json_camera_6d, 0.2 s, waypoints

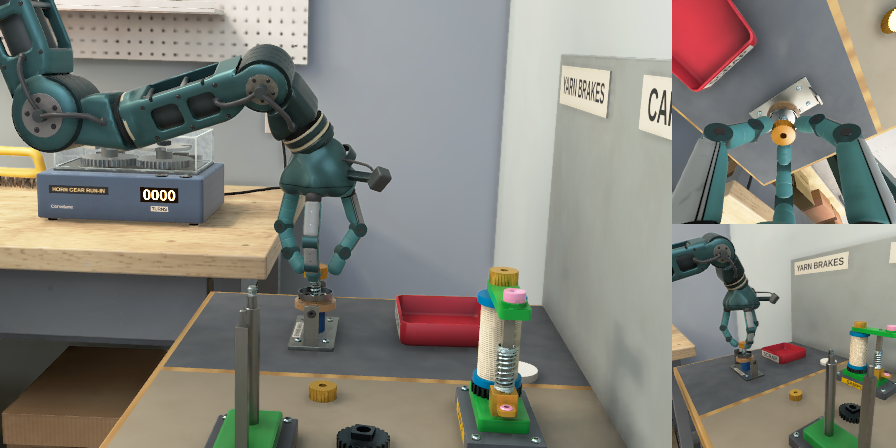R -25 52 1107, -3 98 20, -92 5 -39, 32, tips 0 -24 152, 21 12 152, -21 12 152. Camera 365, 3 -98 -20
{"arm": {"position": [-0.025, 0.052, 1.107], "rotation": [0.395, 0.197, -0.897, -0.918, 0.053, -0.392], "gripper": 0.032, "thumb": [0.000, -0.024, 0.152], "index": [0.021, 0.012, 0.152], "middle": [-0.021, 0.012, 0.152]}}

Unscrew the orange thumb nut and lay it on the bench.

{"arm": {"position": [-0.025, 0.051, 1.108], "rotation": [0.100, 0.205, -0.974, -0.995, -0.010, -0.104], "gripper": 0.025, "thumb": [0.000, -0.020, 0.152], "index": [0.019, 0.011, 0.152], "middle": [-0.017, 0.010, 0.152]}}
